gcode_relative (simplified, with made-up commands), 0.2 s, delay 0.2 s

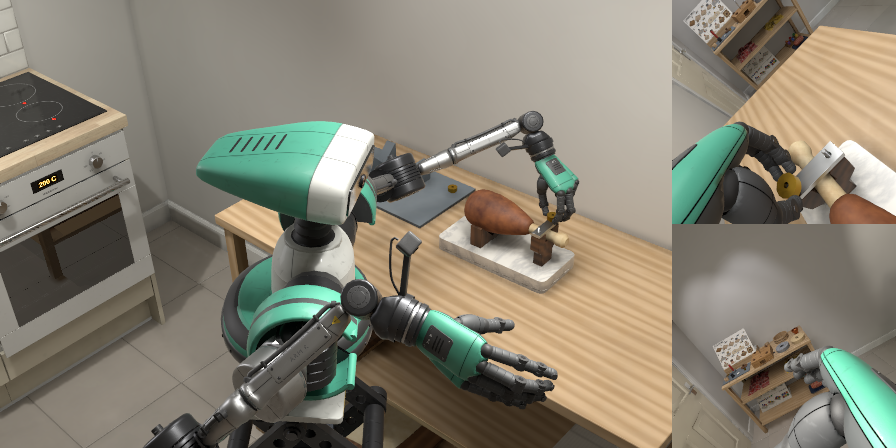R 347 -399 534, 88 28 -38, 34 -94 8, 96, tips 15 -12 123, 21 106 124, 4 106 125, -13 107 122, -28 104 102. L 521 486 155, 0 0 -100, -62 78 0, 22, tips 15 -28 124, 24 -65 125, 5 -65 125, -9 -40 59, -22 -41 53. Base. Camera 213 -1267 1325, -10 82 -56, 100 7 -6

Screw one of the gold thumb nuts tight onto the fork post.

T2 G91 G1 X-0.2 Y-0.5 Z1.6 A0.1 B-0.1 C20.3 S29.4
T2 M100 (thumb) 0.0 1.1 -0.1
T2 M100 (ring) 0.0 0.0 1.0
T2 M100 (little) 0.4 0.5 0.9
